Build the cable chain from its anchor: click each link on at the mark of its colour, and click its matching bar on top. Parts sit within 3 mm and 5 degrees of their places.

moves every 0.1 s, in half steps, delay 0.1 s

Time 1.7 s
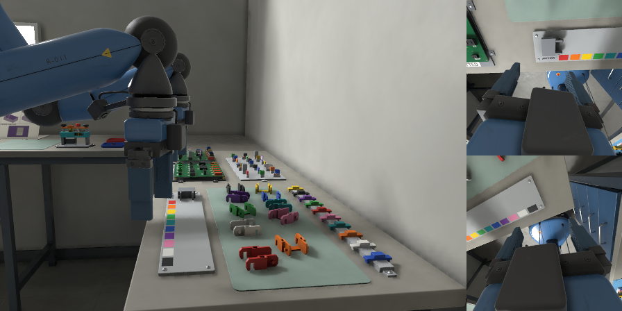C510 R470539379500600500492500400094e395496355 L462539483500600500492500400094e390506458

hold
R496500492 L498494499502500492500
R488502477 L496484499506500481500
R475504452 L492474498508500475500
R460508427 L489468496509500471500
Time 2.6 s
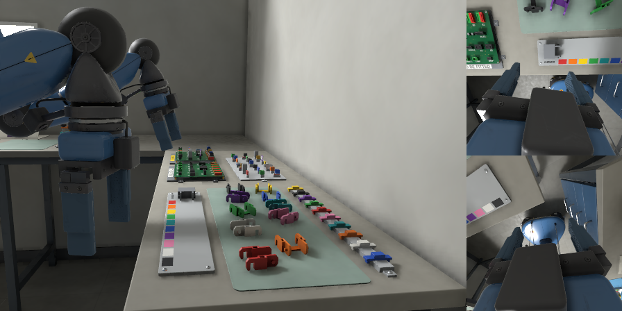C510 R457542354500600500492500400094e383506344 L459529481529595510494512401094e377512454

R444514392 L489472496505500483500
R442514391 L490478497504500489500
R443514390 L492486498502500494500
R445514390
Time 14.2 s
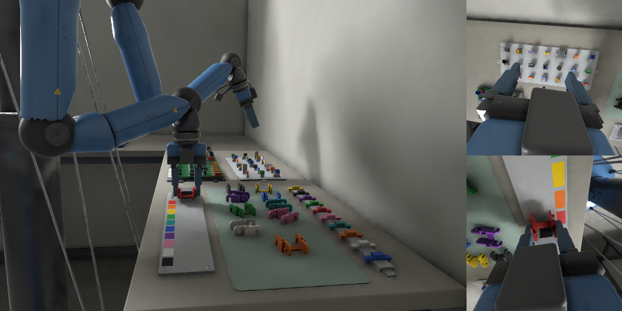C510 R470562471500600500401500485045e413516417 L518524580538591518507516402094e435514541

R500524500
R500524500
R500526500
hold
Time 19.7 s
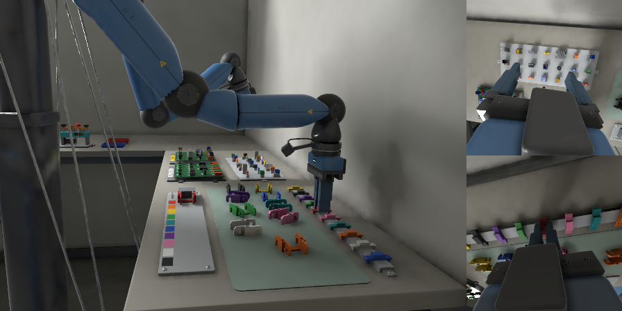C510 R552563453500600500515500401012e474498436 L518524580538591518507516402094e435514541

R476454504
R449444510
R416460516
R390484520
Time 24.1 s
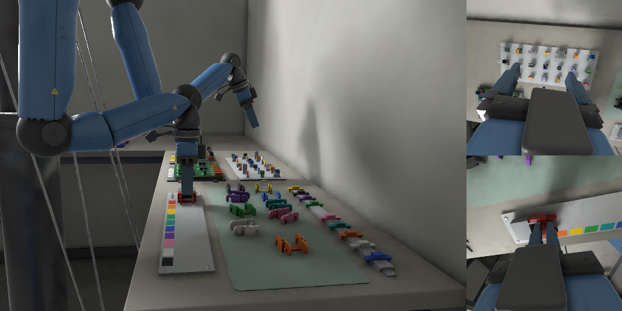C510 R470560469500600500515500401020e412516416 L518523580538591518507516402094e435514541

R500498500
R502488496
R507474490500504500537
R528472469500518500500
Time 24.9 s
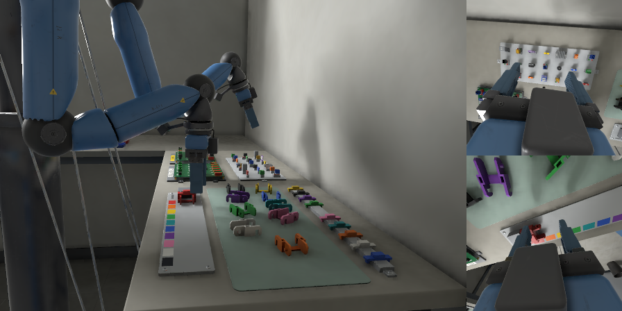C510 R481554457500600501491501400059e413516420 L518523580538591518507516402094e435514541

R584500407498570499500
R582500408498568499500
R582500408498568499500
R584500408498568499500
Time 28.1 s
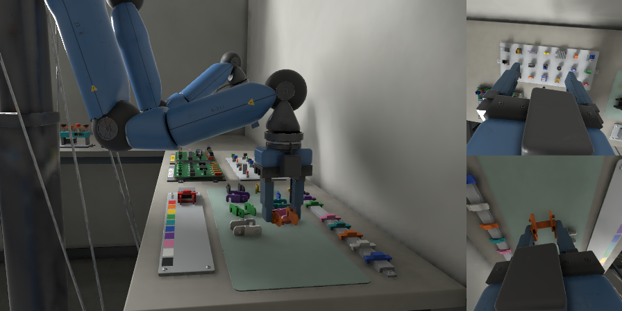C510 R520553412501600499403500476045e443514421 L518524580538591518507516402094e435514541

R415498584502506501500
R415500584502506501500
R415502584502506501500
R415502584
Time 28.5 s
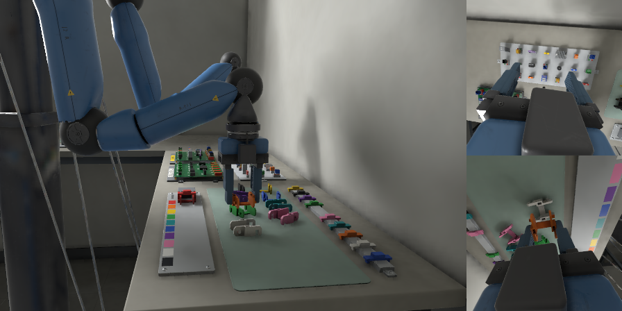C510 R500552433501600500402501480045e421517424 L518524580538591518507516402094e435514541

R416500583501504503500
R420500578501506503500
R427500572502506501500
R439504562
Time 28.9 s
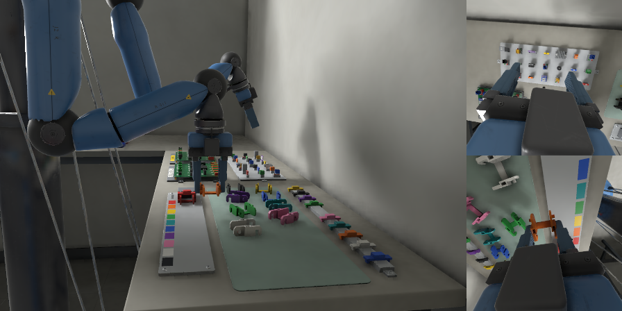C510 R484552448500600499401500483045e413516421 L518524580538591518507516402094e435514541

R451508550
R463516538
R475522526
R487522514
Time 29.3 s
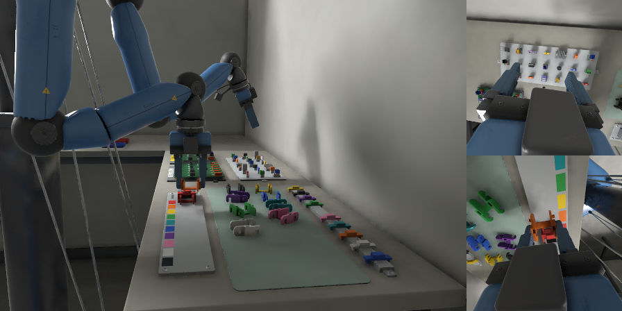C510 R473554461501600500401501485045e409516416 L518524580538591518507516402094e435514541

R494516504
R497508501
R500502500
hold
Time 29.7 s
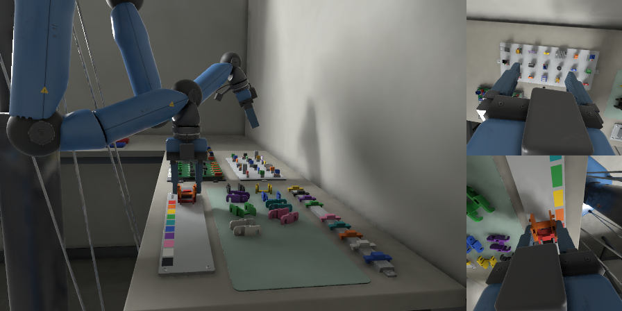C510 R471557462500600500401500485045e408515415 L518524580538591518507516402094e435514541

hold
R499506502
R499514502
R499520502
R500524500500502500500
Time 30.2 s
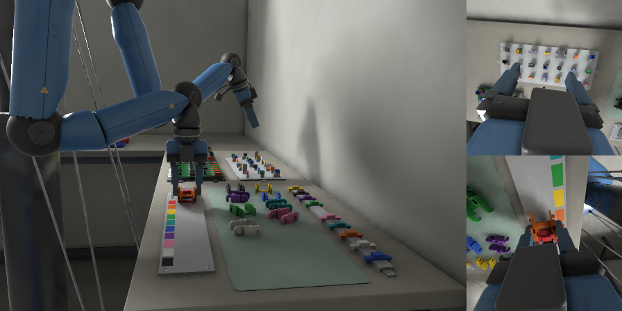C510 R471559462500600500401500485045e408515415 L518524580538591518507516402094e435514541

R500524500
R500522500
R500524500
R500524500
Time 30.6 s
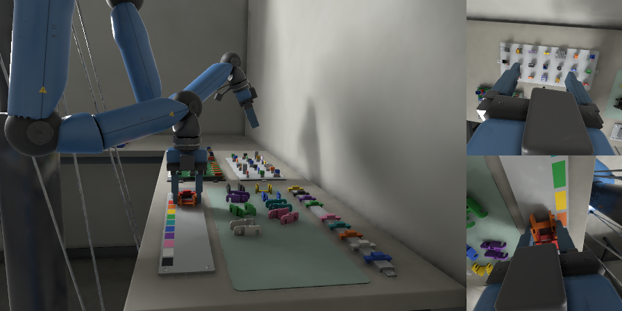C510 R471564462500600500401500486045e408515415 L518524580538591518507516402094e435514541

R500528500
hold
R500514500
R500498500
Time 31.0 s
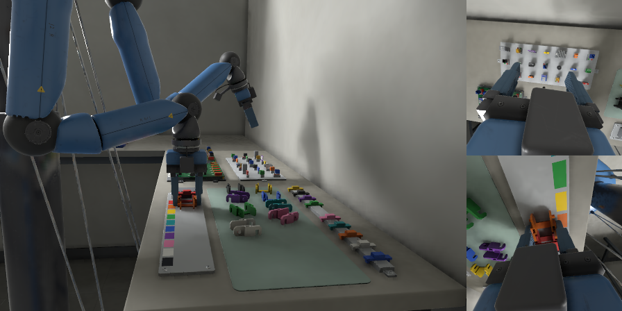C510 R471565462501600500401501486045e408515415 L517523580538591518507516402094e435514541

R500496500
hold
hold
hold
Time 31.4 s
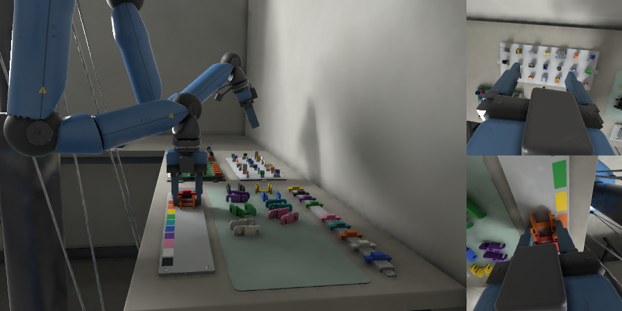C510 R471565462500600500401500486045e407515414 L518524580538591518507516402094e435514541

R500500500
hold
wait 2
R500500500500500500510
hold
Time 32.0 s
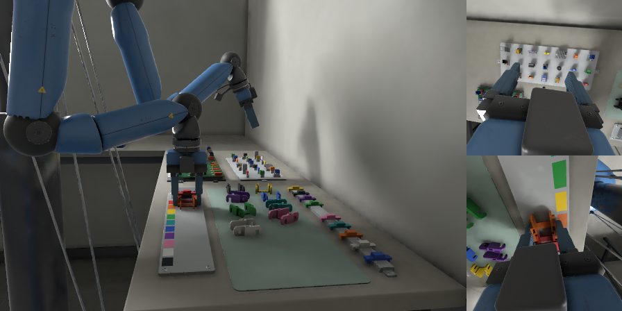C510 R471565462500600500401500486045e407515414 L518523580538591518507516402094e435514541

hold
hold
R500498500
R500486500
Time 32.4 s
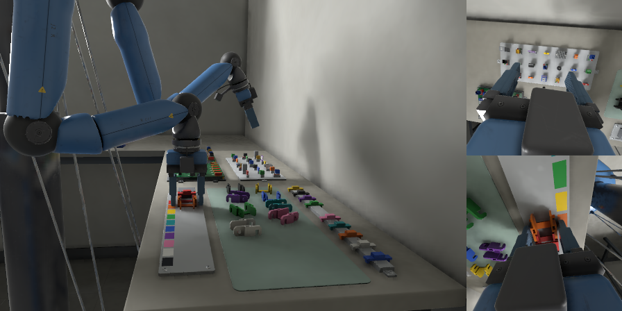C510 R471565462500600500401500486055e407515414 L518524580538591518507516402094e435514541

R500472500500500500471
R515458491500496500500
R537450482500490500500
R563462467499474502500
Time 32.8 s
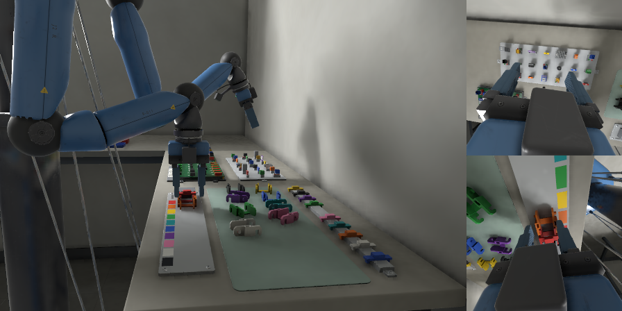C510 R475556460501600500402501482034e410516417 L518523580538591518507516402094e435514541

R587484454497456501500
R600496449498444499500
R604500446500440500500
R604500446500440500500
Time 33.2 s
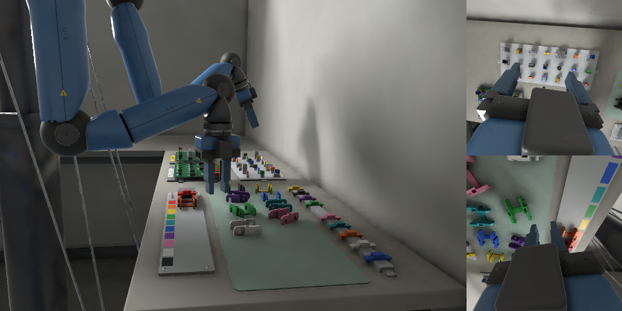C510 R493554451500600500413500451026e419517423 L518524580538591518507516402094e435514541

R604500446498442499500
R604500446498440499500
R603500448499440497500
R601500447499440497500
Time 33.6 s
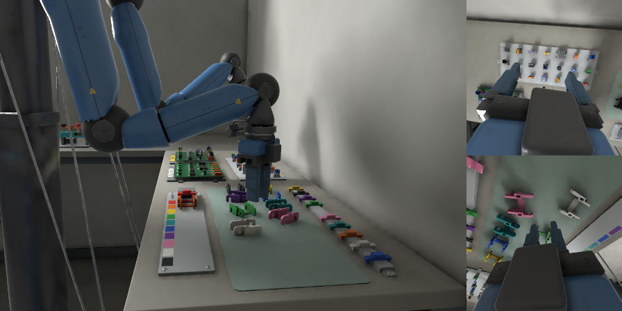C510 R516554438500600500443500418026e437515427 L518523580538591518507516402094e435514541

R602500445498440499500
R603500448498442499500
R602500450498442499500
R591500454498448499500
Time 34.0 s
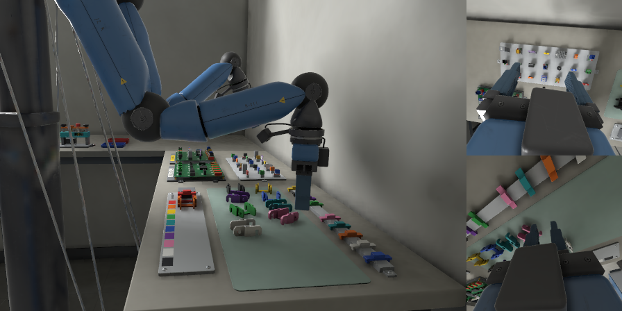C510 R541554425499600500490500400026e462506424 L518524580538591518507516402094e435514541

R581502458501456498500
R563512467501470498500
R545520479499484497500
R526522487
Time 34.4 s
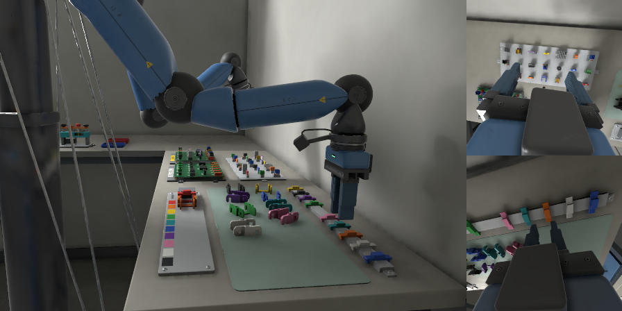C510 R554556418500600500513500401026e473499422 L518524580538591518507516402094e435514541

R511518496
R502510501500500500500
hold
hold
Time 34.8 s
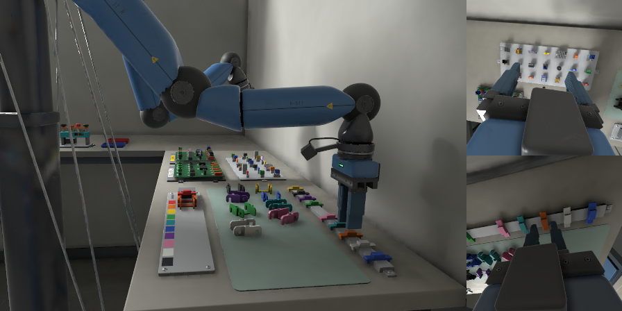C510 R557559417500600500515500401026e477497421 L518524580538591518507516402094e435514541

R504512500
R507524499
R504524500
R502518501500500500473
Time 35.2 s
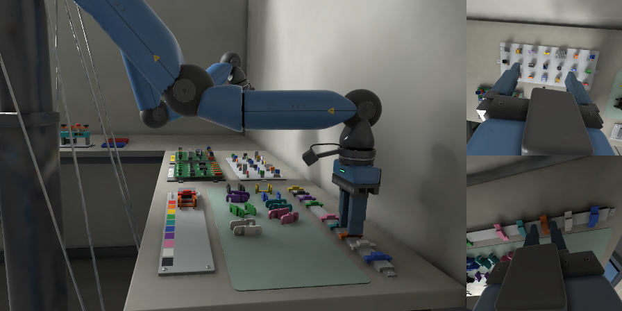C510 R558562417500600500515500401026e478496421 L518524580538591518507516402094e435514541

hold
hold
R498500499
hold
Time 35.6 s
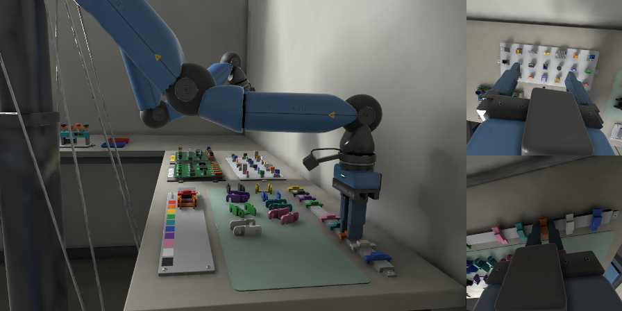C510 R558564417500600500515500401013e479495421 L518524580538591518507516402094e435514541

hold
R500498500
R500486500
R497470503
R477452512
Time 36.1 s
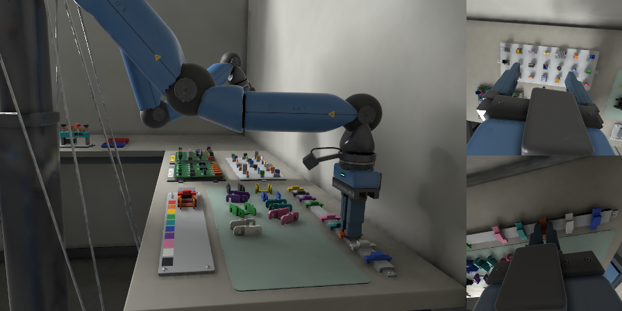C510 R558563417500600500515500401012e478496421 L518524580538591518507516402094e435514541

R455444521
R424460536
R401482549
R392496554
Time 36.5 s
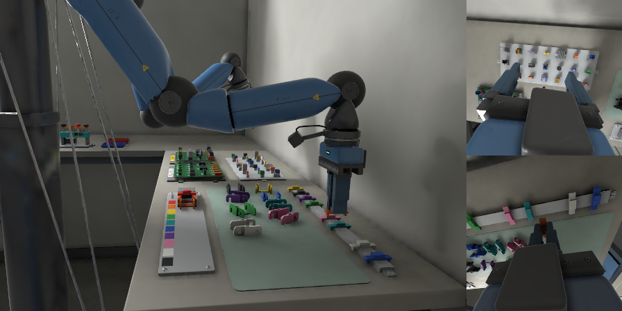C510 R545553423501600500515500401012e463506424 L518524580538591518507516402094e435514541

R392500554
R389502555
R390500553
R390500553
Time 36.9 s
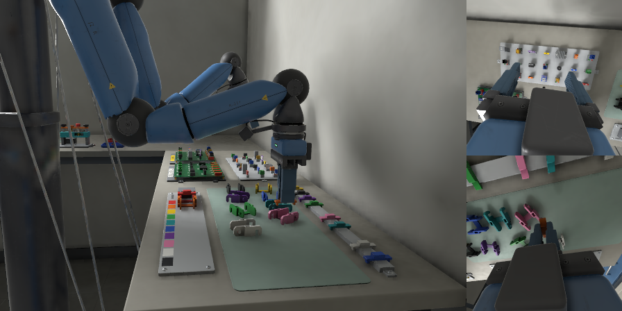C510 R524552434501600500515500401012e447513427 L518524580538591518507516402094e435514541

R389500555
R389500555
R392500554
R398500550
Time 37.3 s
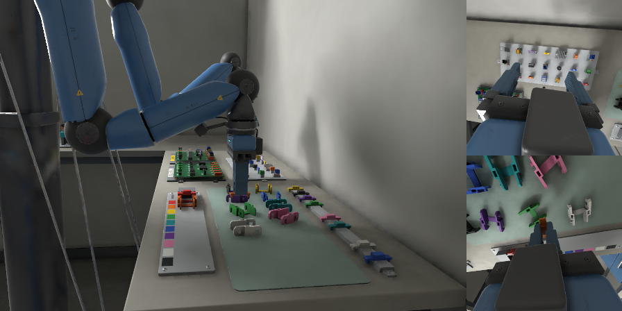C510 R500552446501600499515499401012e426516426 L518524580538591518507516402094e435514541

R407502545
R420504540
R434506534
R449514525
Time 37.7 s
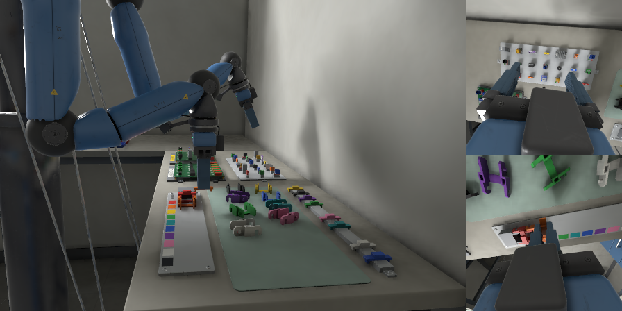C510 R480552456501600499515499401012e412516420 L518523580538591518507516402094e435514541

R466520517
R482520510
R492516503
R497508501
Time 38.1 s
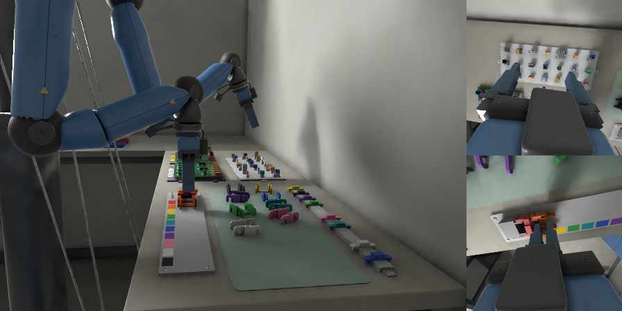C510 R472556460500600500515500401012e408515416 L518523580538591518507516402094e435514541

hold
hold
R500502500
R498506499
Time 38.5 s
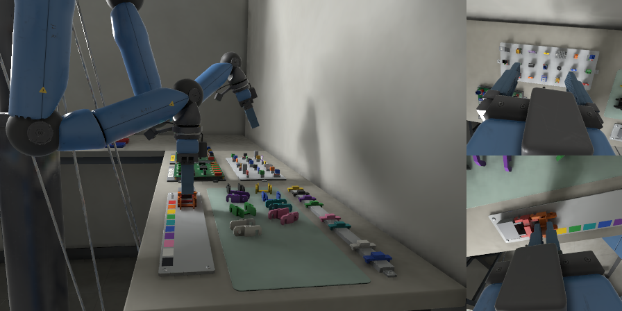C510 R472557460500600500515500401012e408515415 L518524580538591518507516402094e435514541

R498512499
R500514500
R500518500
R500522500
